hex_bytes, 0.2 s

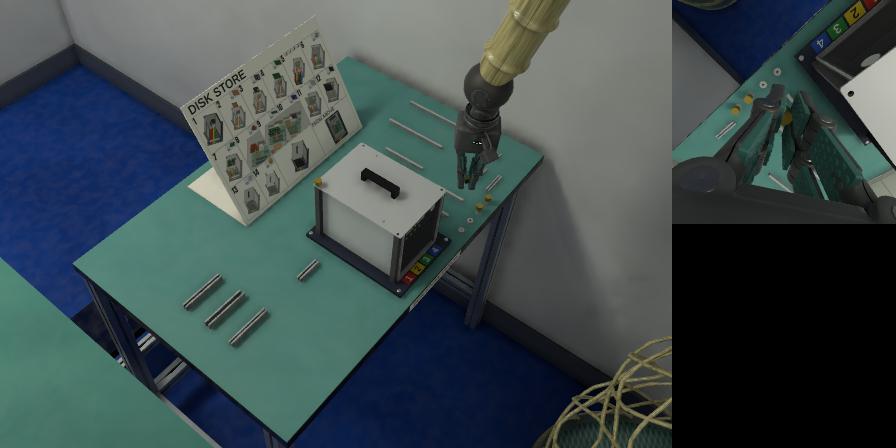R 269 1011 967, -1 100 1, -99 -1 13, 9. Base. Camera 1187, 0 77 64, 100 0 0

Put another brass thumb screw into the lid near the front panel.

8768A46938007FE542FFF800800800
